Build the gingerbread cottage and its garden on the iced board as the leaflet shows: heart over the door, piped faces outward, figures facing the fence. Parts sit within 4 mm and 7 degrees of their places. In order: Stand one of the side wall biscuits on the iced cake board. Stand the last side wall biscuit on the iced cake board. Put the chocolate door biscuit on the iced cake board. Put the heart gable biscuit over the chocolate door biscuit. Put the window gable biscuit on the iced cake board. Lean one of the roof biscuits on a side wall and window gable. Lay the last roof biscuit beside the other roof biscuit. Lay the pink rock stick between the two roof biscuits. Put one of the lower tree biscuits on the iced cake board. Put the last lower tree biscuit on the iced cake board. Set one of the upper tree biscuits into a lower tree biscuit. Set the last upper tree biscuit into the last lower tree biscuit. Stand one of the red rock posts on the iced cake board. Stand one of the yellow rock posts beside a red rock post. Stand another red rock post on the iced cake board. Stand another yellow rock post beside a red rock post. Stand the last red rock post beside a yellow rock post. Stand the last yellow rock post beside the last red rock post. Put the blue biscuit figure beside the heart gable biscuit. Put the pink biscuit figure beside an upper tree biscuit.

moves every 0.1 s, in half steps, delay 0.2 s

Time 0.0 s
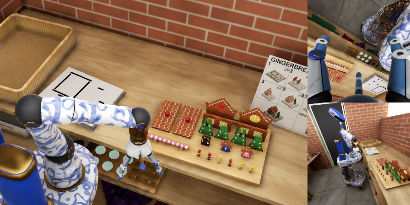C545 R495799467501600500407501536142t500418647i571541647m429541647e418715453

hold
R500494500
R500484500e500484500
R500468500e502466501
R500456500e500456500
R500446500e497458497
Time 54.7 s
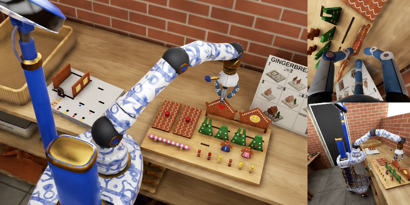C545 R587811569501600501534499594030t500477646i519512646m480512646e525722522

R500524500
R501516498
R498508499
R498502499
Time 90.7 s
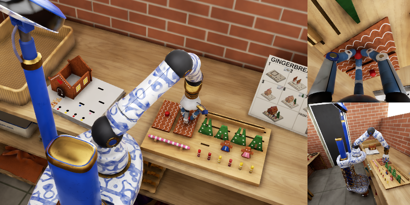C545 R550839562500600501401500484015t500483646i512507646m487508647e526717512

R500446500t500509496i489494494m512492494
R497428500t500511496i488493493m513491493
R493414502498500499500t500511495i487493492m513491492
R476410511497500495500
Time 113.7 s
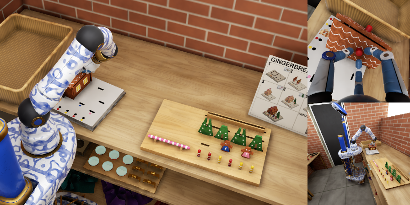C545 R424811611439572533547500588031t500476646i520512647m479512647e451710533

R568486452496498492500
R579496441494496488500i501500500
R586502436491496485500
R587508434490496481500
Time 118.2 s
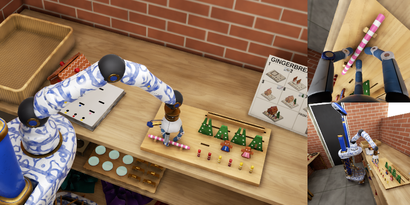C545 R528841531501600500534499594032t500477646i521512647m480512647e470723512

Rt500505500i495497500m505497500
Rt500505500i495497500m505497500
Rt500499500i495497500m505497500
Rt500499500i495497500m505497500
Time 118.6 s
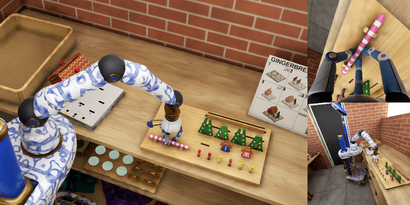C545 R528841531501600500534499594019t500482647i515509647m485509647e470723511

Ri494496499m506496499
Ri494496499m506496499
Ri494496499m506496499
Ri495496499m505496499
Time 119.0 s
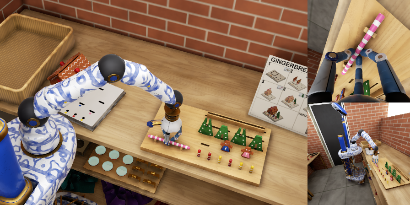C545 R528841531501600500534499594013t500480647i510506647m490506647e470723512

Rt500504498i497498498m503497498
Rt500508497i493495495m507495495
Rt500512495i488492491m512492491
Rt500513494i487491490m514491490
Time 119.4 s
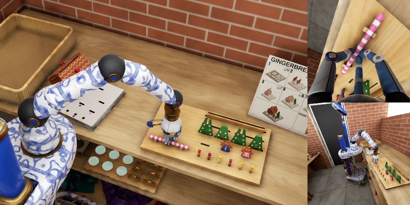C545 R528841531501600501534499594009t500480647i507505647m493505647e470723512

R498498499i487491491
R500492500
R500484500i488492492
R499476502
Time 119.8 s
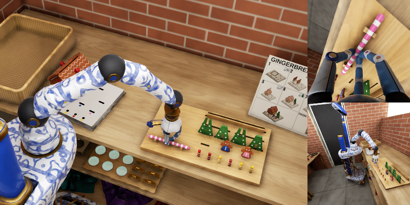C545 R528841531501600500534499594006t500482647i506505646m495505646e470723511

R495472503
R483466512500498500500
R471462520500496500500
R455458533500490500500
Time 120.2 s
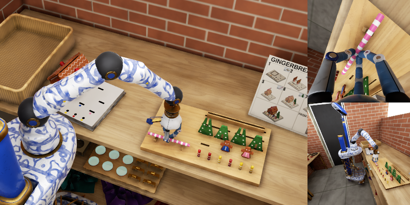C545 R527835531501600501534499594006t500482647i506504646m495504646e468720511

R439458546500484500500
R427462554499478502500
R422464558499472502500
R419468558499470502500
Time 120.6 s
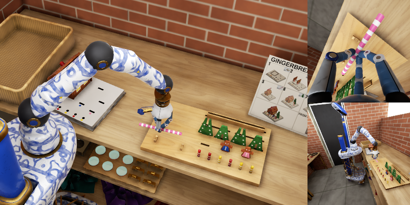C545 R516826539501600501525499597006t500482647i506504646m495504646e461711513

R418470560499468502500
R418472560499468502500
R418474560502468501500
R417474561502468501500
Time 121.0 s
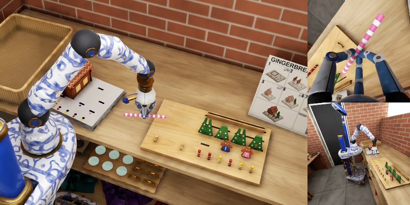C545 R499820553501600500503500600006t500482647i506504646m495504646e450703518

R418474560499468502500
R417474561499468502500
R418476560499468502500
R418476560499468502500
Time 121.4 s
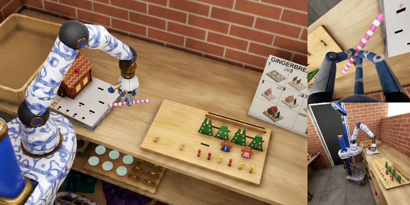C545 R481814566501600500479500598006t500482647i506504646m495504646e440697521

R420474561502468501500
R420474561502468501500
R418474560500468503500
R420476561499470502500
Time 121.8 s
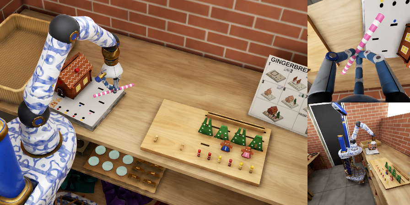C545 R462809580501600500455500590006t500482647i506504646m495504646e432694524

R418474562500468500500
R418474560502468501500
R418474560502468501500
R418478560500468500500e494510529
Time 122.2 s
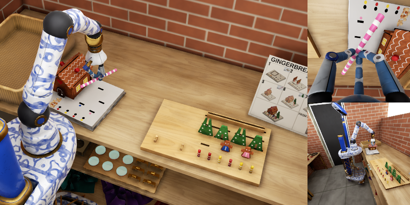C545 R445803593501600500435501576006t500482647i506504646m495504646e427693528

R417480561500470500500
R418484562502472501500
R418488560500474503500
R425496555500482500500
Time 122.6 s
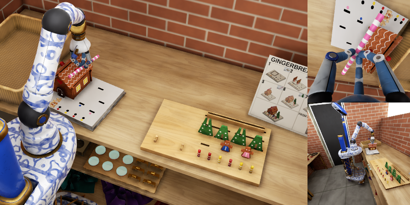C545 R426798607501600500419501559006t500482647i506504646m495504646e425695535

R435508548500490500500
R456522532502494501500
R479528516
R492518507
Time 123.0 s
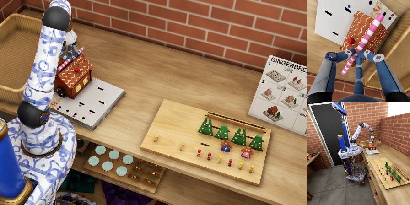C545 R411799618501600499413501549006t500482647i506504646m495504646e422700545

hold
hold
hold
R497500500502500501500
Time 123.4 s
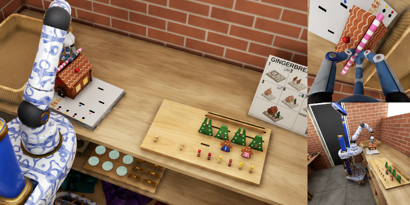C545 R409802620501600500413501549006t500482647i506504646m495504646e422702548

R494502501
R494508501
R497514500
R500514500
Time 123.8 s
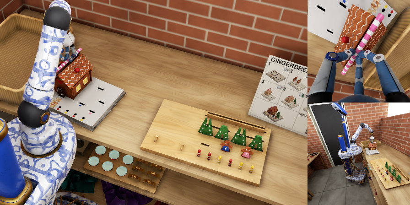C545 R408803620500600501413500549006t500482647i506504646m495504646e422702548

R501512498
R500510500
R500508500
hold
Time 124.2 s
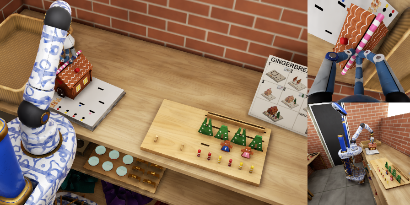C545 R408806620500600501413500549006t500482647i506504646m495504646e422703549

R501502498
Rm512492492
hold
hold
Rt500510495i490493493m510493493
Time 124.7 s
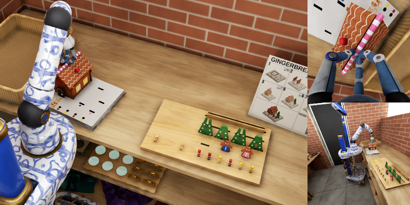C545 R408807620500600501413500549006t500482647i506504646m495504646e422703550

Rt500504497i499499497m500499497
Rt500498499i510505500m489505500
Rt500495500i514507501m486507501
hold
Rm492504502
hold
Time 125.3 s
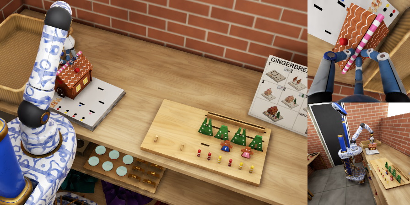C545 R408807620500600501413500549021t500479646i515509645m485509645e422703550

hold
R500494500
R500486500
R500478500
R503470500
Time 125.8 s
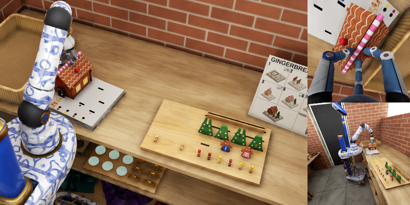C545 R408806620500600501413500549030t500477646i520511646m480511647e422703550

R513466493499502502500
R533466485499506502500
R553472476500514500500
R569482466500524500500
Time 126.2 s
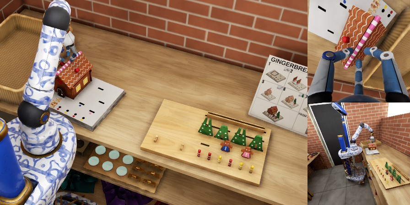C545 R409800619500600501413500549030t500477646i520511646m480511647e422701547

R577492462500532500500
R577498462499534502500
R577502465497536500500
R576504464498536499500
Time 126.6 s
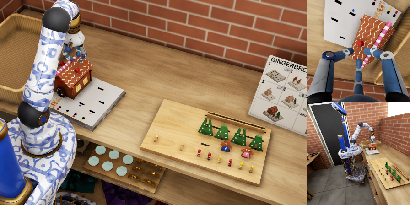C545 R423796612500600501422499563030t500477646i520511646m480511647e424697539

R575506465500536500500
R575506465500536500500
R569506466498534499500
R561506470498532499500
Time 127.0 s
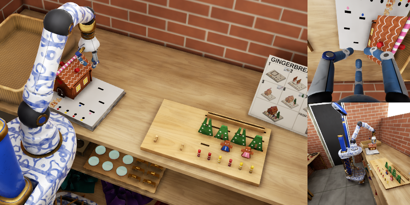C545 R440797604499600501442499582030t500477646i520511646m480511647e427695534

R543506478500522500500
R520502491
R504500498498502499500
hold
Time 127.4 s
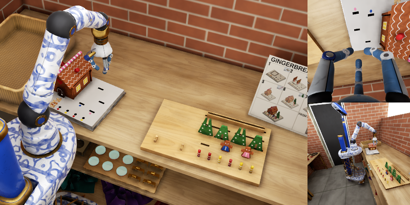C545 R453798598499600501462499592030t500477646i520511646m480511647e429695531

R500500500
B500498500
B500492500
B500484500
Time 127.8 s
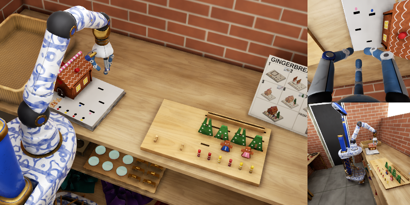C545 R454798598500600500463500593030t500477646i520511646m480511647e429695531

B500475500
B500467500
B499460499
B499454499
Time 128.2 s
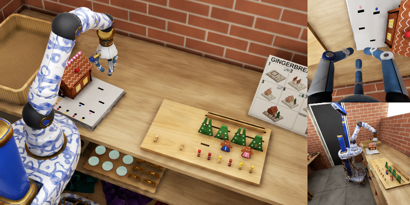C545 R460798595500600500463500593030t500477646i520511646m480511647e435695529

B499450500
B500447500
B500444499
B499444499
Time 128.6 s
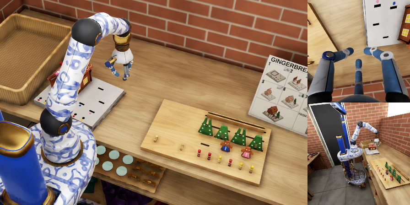C545 R478798587500600500463500593030t500477646i520511646m480511647e453695521

B499445500
B500448500
B500452499
B499458499
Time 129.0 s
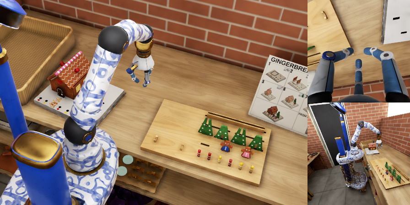C545 R500798578500600500463499593030t500477646i520511646m480511647e475695512

B499465500
B500473500
B500480500
B500489500
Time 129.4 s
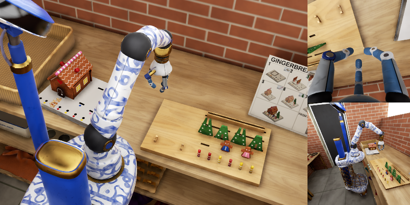C545 R517798571500600501463499593030t500477646i520511646m480511647e492695505

hold
hold
hold
hold
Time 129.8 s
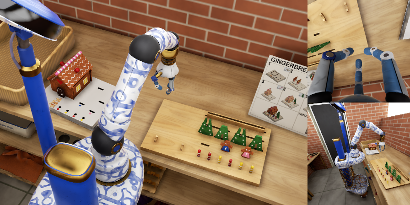C545 R522798569500600500463499593030t500477646i520511646m480511647e498695502

hold
hold
R524502489500512500500
R549506475500524500500
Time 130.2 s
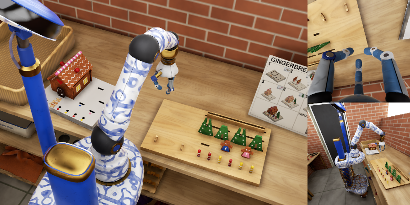C545 R522798569500600500463500593030t500477646i520511646m480511647e498695502

R564508469502530501500
R571508467500532500500
R573508464500536500500
R573510464500536500500
